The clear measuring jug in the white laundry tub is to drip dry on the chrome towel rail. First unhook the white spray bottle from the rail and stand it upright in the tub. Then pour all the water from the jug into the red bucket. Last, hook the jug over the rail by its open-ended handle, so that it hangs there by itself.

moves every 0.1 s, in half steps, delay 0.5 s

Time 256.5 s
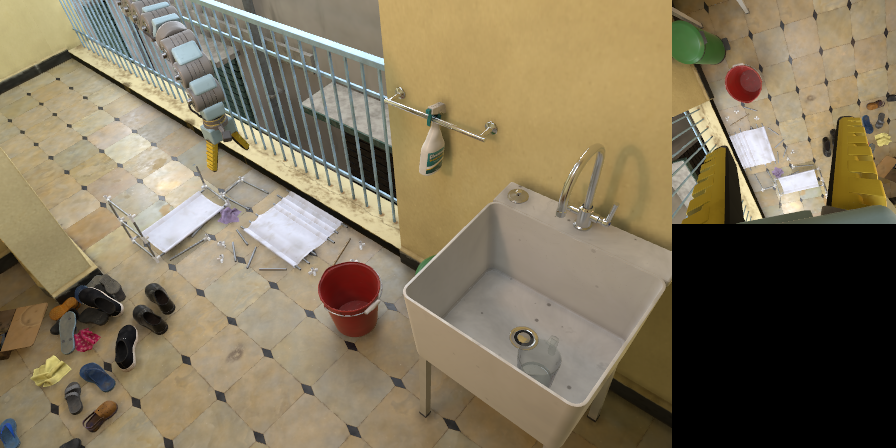C545 R380734557500600500431500428092e352646602

hold
R500504500
R500510500e500510500
R500516500e500518500
R498526502e500524500
R500534500e500532500
R500540500e500540500
R500548500e500546500
R500554500e500550500
R500544500e500544500
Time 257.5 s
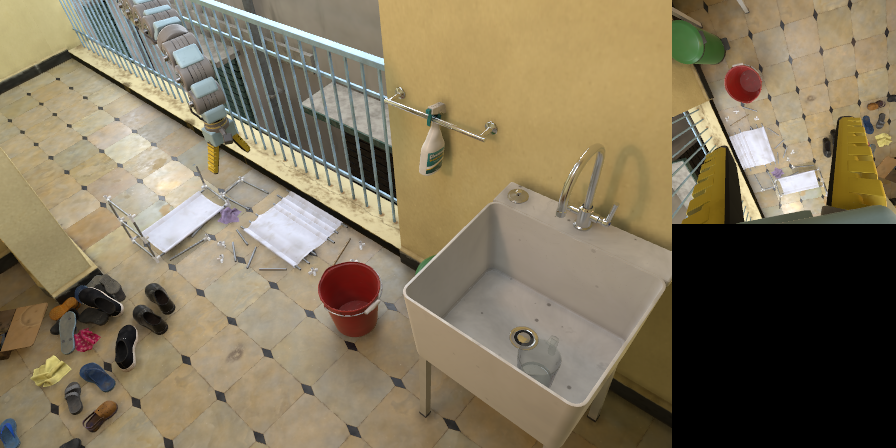C545 R380738557500600500431500428092e352650602

R500540500e502538500
R500540500e502538500
R502544502e502546500
R500542500e500544500
R500540500e500540500
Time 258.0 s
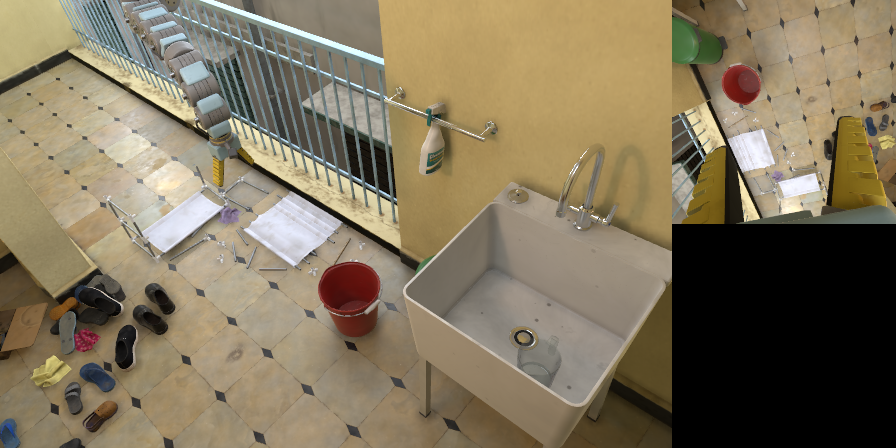C545 R380751557500600500431500428092e352662601

R500542500e500540502
R500544500e500544500
R500544500e500546500
R500544500e500544500
R500540500e500540500
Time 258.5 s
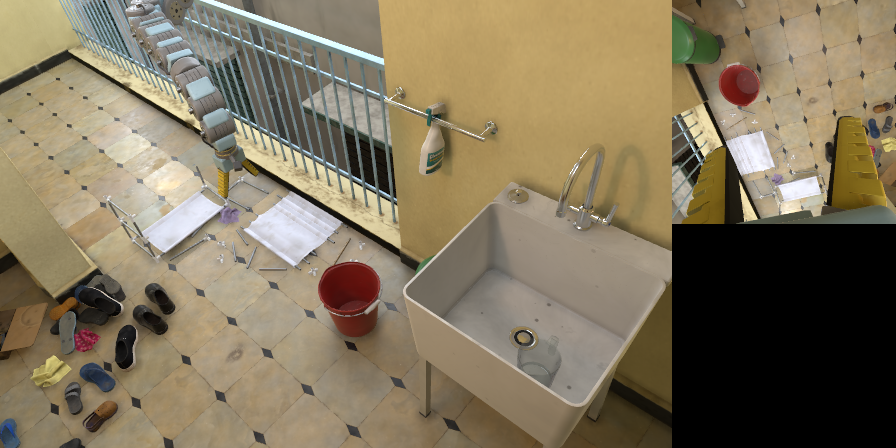C545 R380763557500600500431500428092e352674601

R500540500e498540502
R500538500e500540500
R500538500e500538500
R500540498e500540500
R500544500e500544500
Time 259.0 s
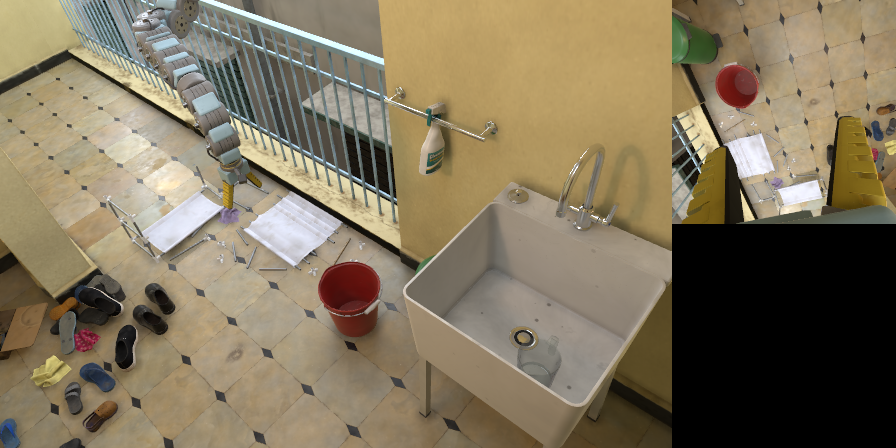C545 R380775557500600500431500428092e352686601

R500544500e500544500
R500542500e500542500
R500540500e500542500
R500538500e500538500
R500534500e500532500
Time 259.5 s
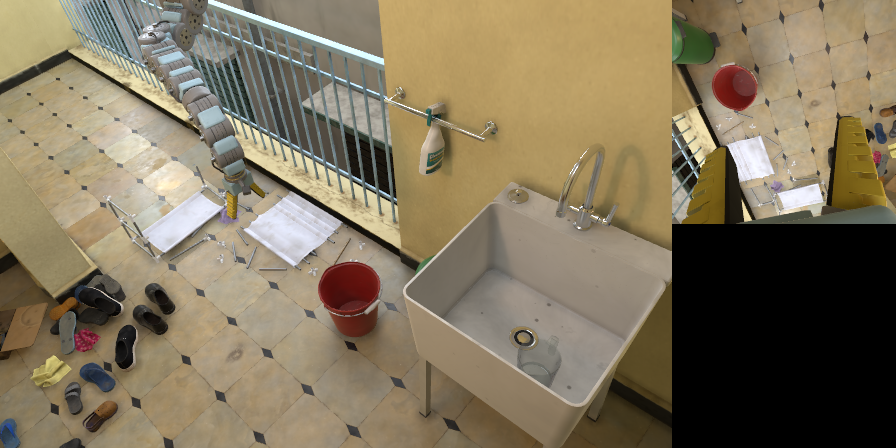C545 R380786557500600500431500428092e352698601

R500530500e502530500
R502530500e500534502
R500528500e498534502
R498520500e498526500
R498510500
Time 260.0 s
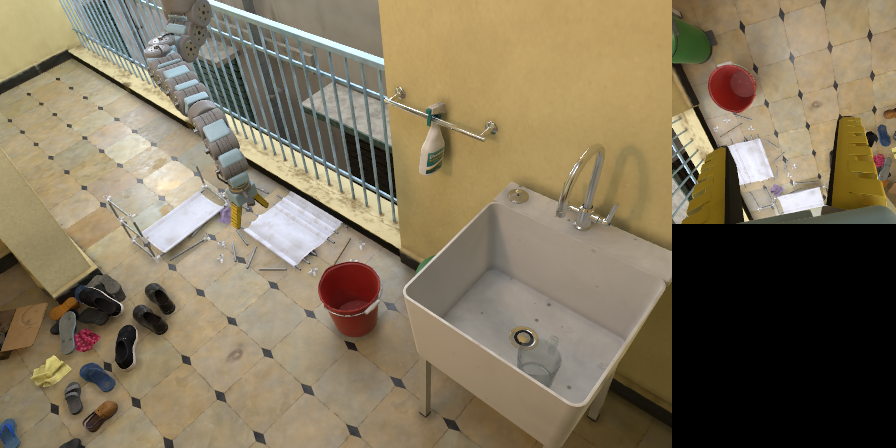C545 R380797557500600500431500428092e352709601

hold
hold
hold
hold
B507500500
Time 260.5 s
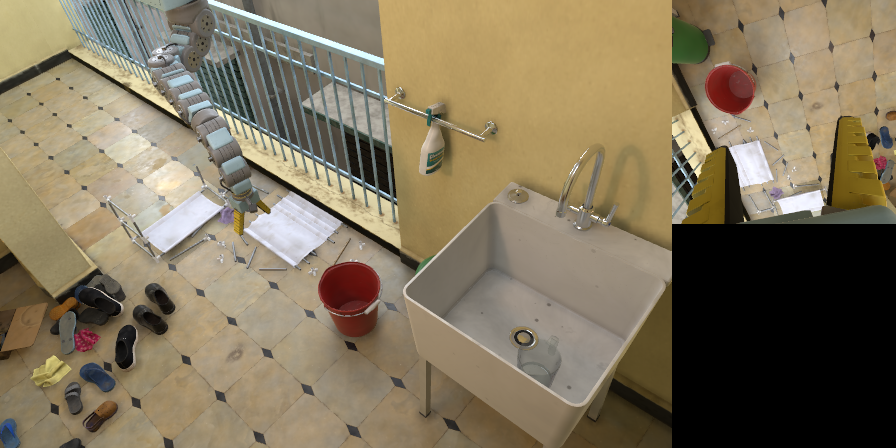C545 R380803557500600500431500428092e352716602

B519500500
R504498496 B533500500
B545500500
B553500500
B557500500
B558500500
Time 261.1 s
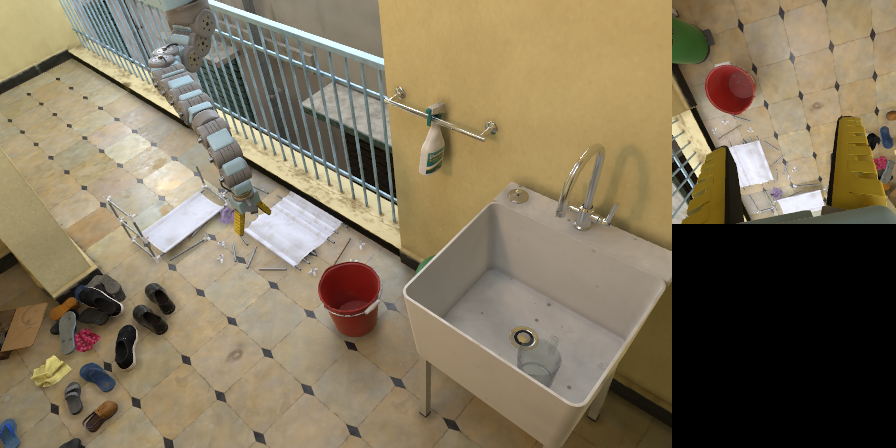C545 R383804555500600500431500428092e354716599

B554500500
B547499500
B536499500
B524501500
B510501501
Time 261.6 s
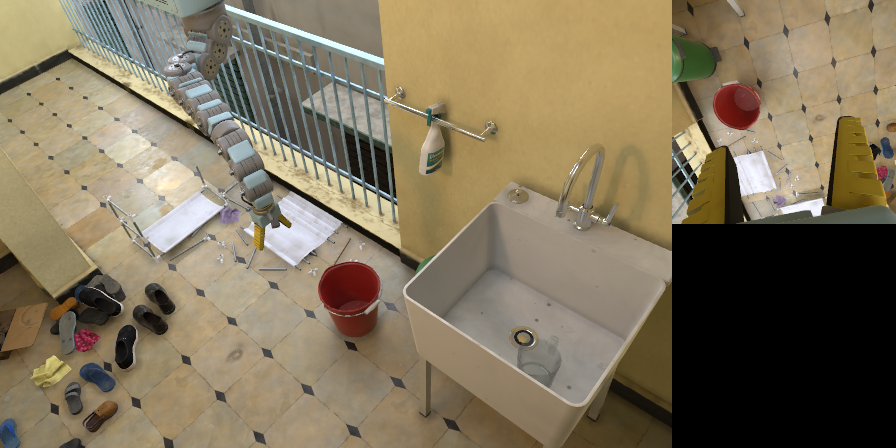C545 R404803535500600500431500428092e376716579

hold
hold
hold
hold
hold
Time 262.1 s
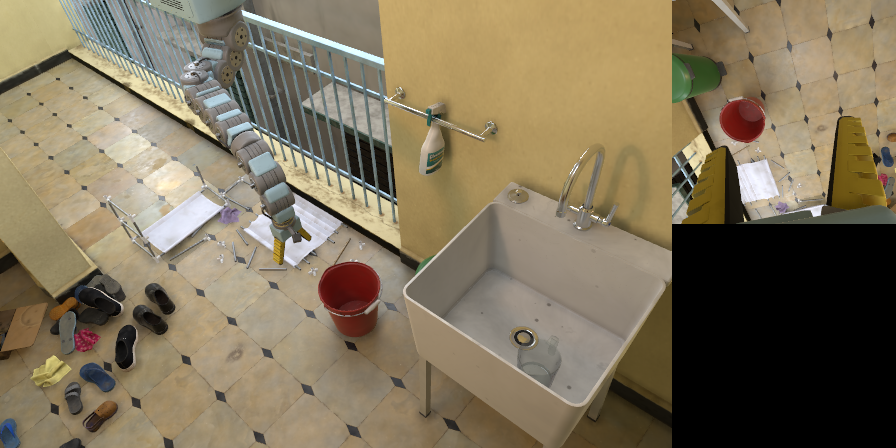C545 R418803522500600500431500428092e389716567

R521500510502496494500
R545500520507492487500
R566502529510488481500
R579502535510484475500
R589504539512482471500
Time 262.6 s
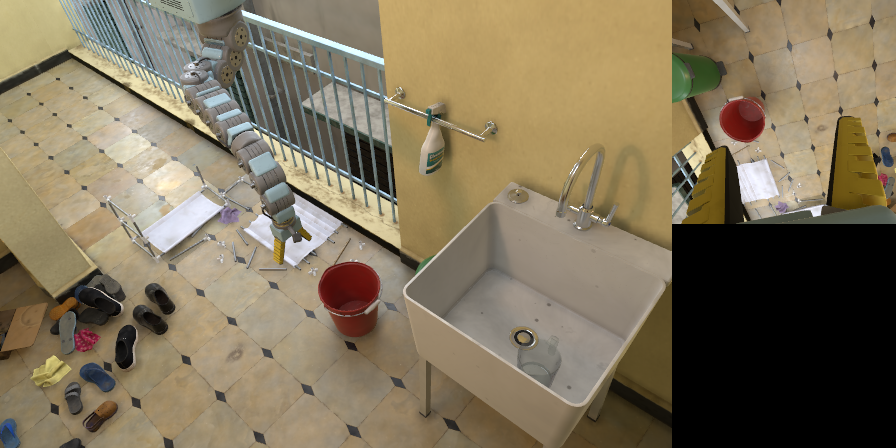C545 R417803523500600500431500428092e388716567

R593504542514482471500
R593504546514482471500
R591502546513482469500
R584504549513482469500
R586502551511482469500
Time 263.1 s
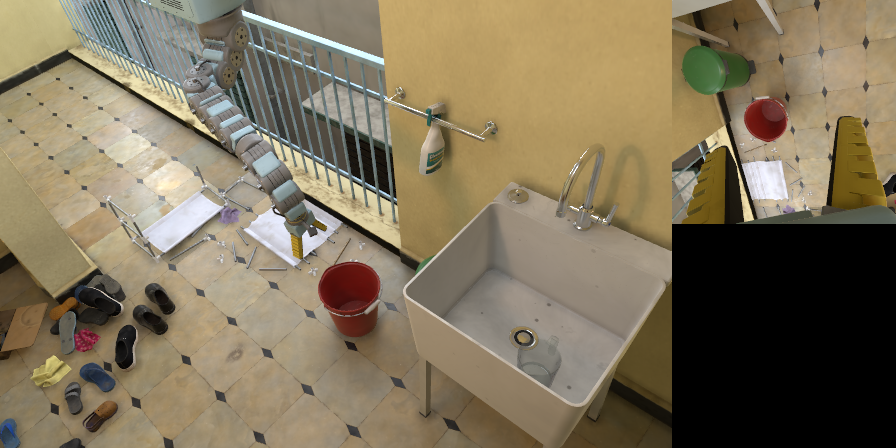C545 R435804531518598510442519421092e390724568

R584502553511482469500
R582502553509482469500
R576504554509482469500
R574504554507482468500
R572506556507482468500
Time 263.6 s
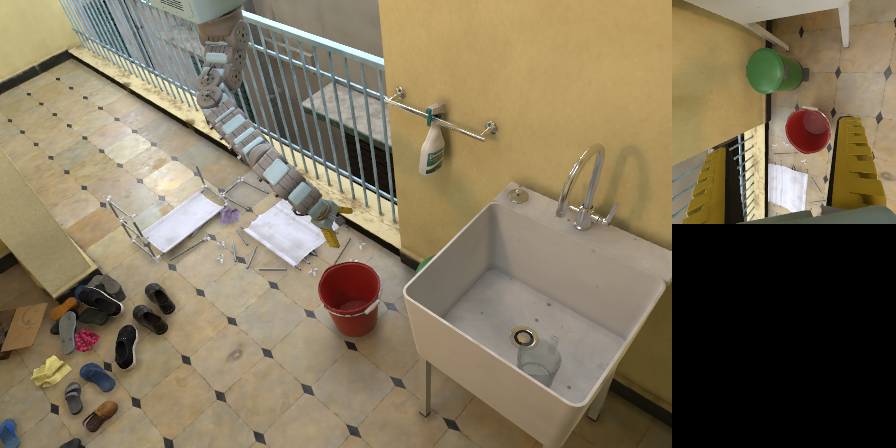C545 R460804544541587527465542416092e398739571

R567506558505484468500
R564506557503484466500
R558510557503484466500
R554512557501484468500
R547514558499484468500
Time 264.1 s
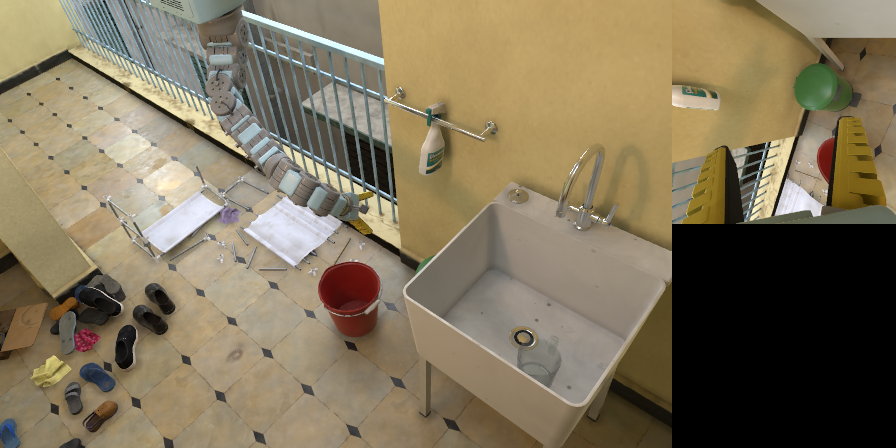C545 R481805560558570542495555416092e407752575

R543516560497484468500
R537518557495486467500
R531518557490486469500
R523520556489484469500
R518520556489484469500
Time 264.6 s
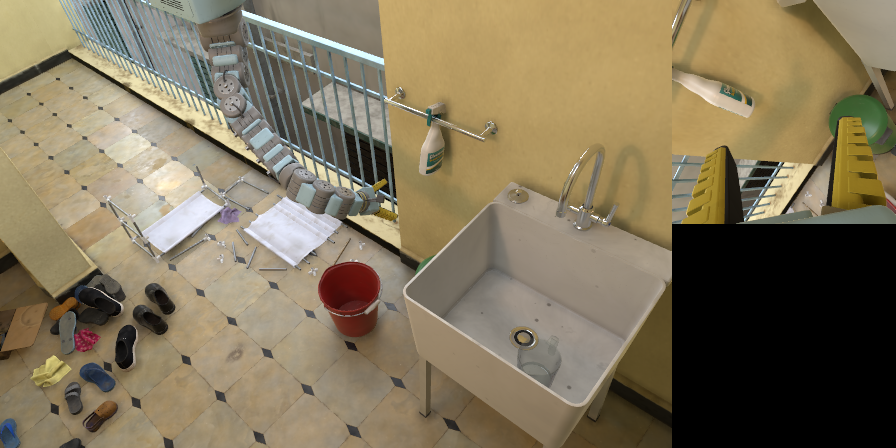C545 R497808576568549554526553419092e413763580

R514518551486486471500
R508516551484484473500
R504510548484484475500
R501508542484484477500
R499512542486484479500
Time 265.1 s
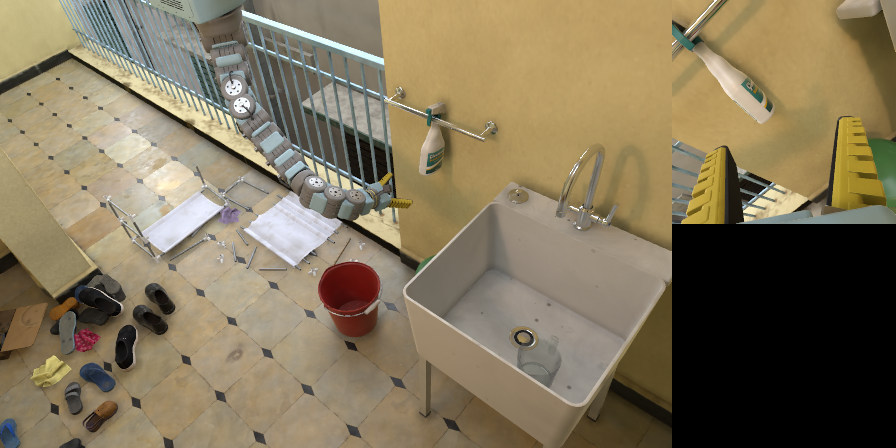C545 R505813592572533562552533421092e418775588

R499506532487488483500
R498502522491492487500
R499502512
hold
hold
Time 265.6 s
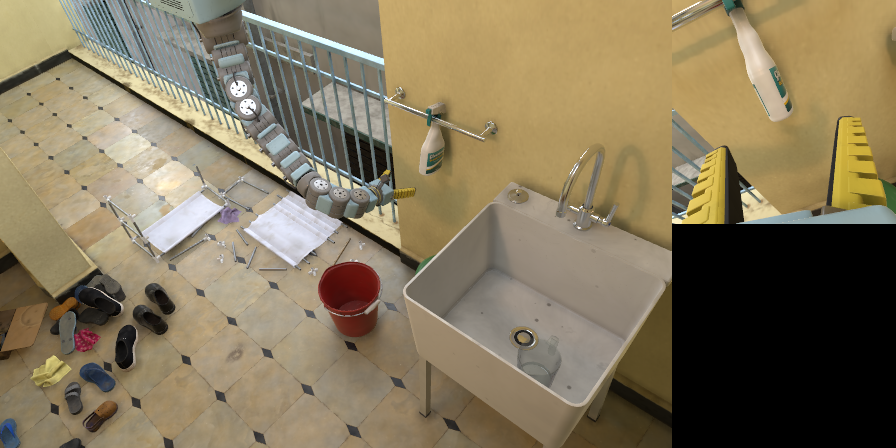C545 R506817605569525568569507428092e420782596

hold
R515506515
R532514531498500502500
R548520548496500504500
R558524555496500504500
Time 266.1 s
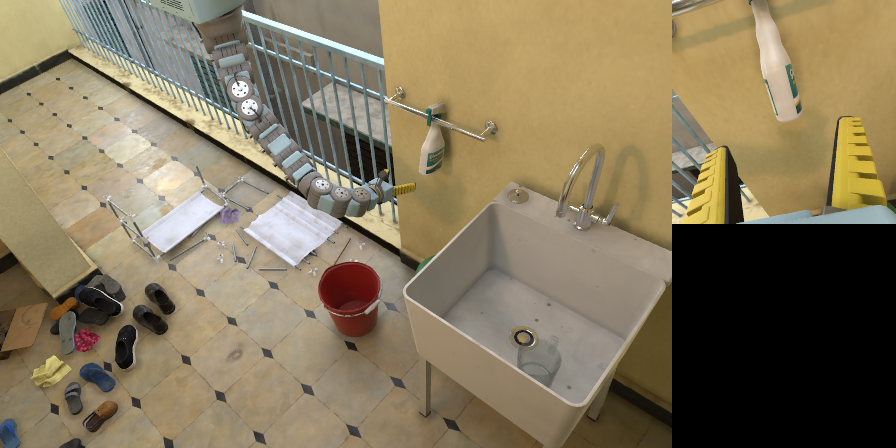C545 R506817608568524569571500430092e420784598

R560524557496502504500
R558524553496502504500
R548524550498502504500
R543518536
R535518533
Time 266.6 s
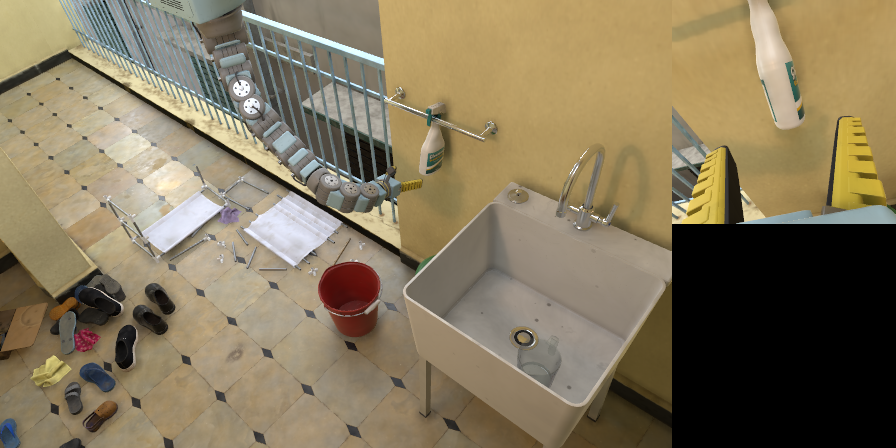C545 R516821618567526570572500431092e428783601

R535516533
R533518535498500502500
R533518535
R528512526
R522508520e535484517
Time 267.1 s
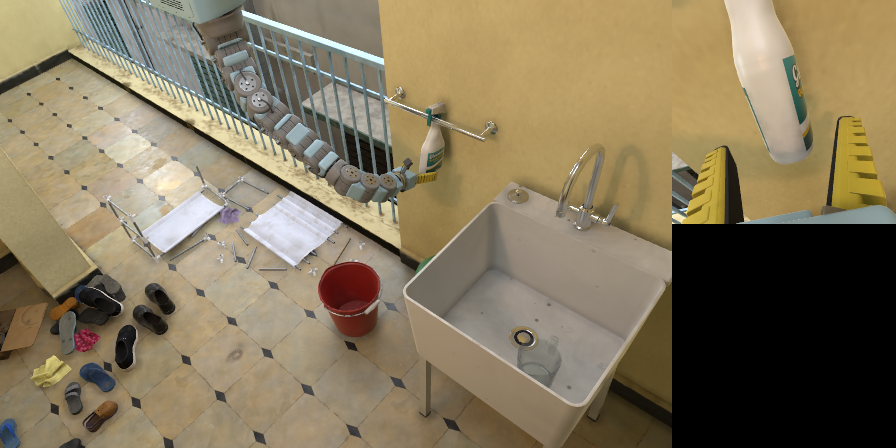C545 R529826630567528569572500430092e440780606

R515508515e537474517
R511504513e527476512
Re512486503
R500500498e502492500
Re500496502
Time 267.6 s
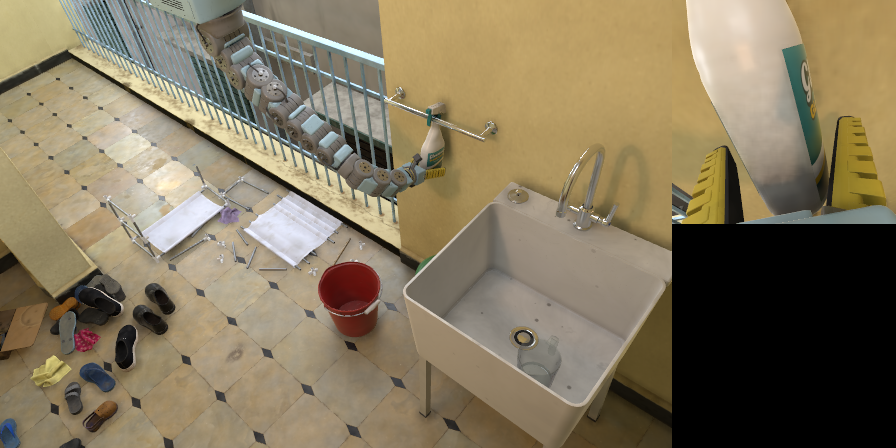C545 R537830638567529569572500430092e451778612

Re500496500
Re498498500
Re498498500
Re498498500
Re498498500
